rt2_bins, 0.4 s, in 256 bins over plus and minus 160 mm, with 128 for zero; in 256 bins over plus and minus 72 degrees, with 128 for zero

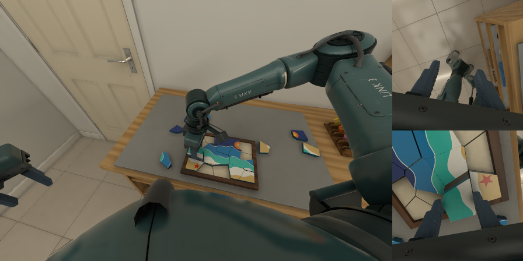R 385 -85 62, 0 0 -100, -84 55 0, 48. L 304 347 148, 0 0 -100, 53 -85 0, 56. Base. Head -13 48. Camera 106 -18 486, 65 -15 -74, -22 -97 0

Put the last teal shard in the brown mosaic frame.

0 127 128 126 128 128 128 165 128 128 128 128 128 128 126 128 128 128 128 128
